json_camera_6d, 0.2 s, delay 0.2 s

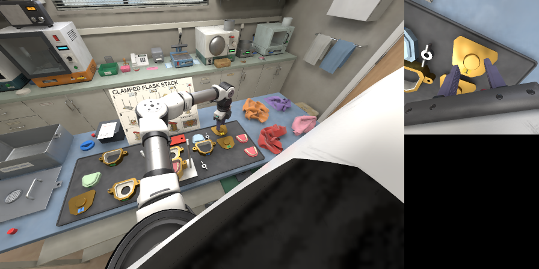R 108 -53 788, 0 67 74, 57 -61 56, 47. Base. Camera 610, 0 -66 -75
{"arm": {"position": [0.108, -0.053, 0.788], "rotation": [-0.825, -0.421, 0.377, 0.565, -0.610, 0.555], "gripper": 0.047}, "base": [0.000, 0.000, 0.000]}

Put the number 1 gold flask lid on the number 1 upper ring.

{"arm": {"position": [0.109, -0.050, 0.791], "rotation": [-0.823, -0.422, 0.381, 0.569, -0.613, 0.548], "gripper": 0.047}, "base": [0.000, 0.000, 0.000]}
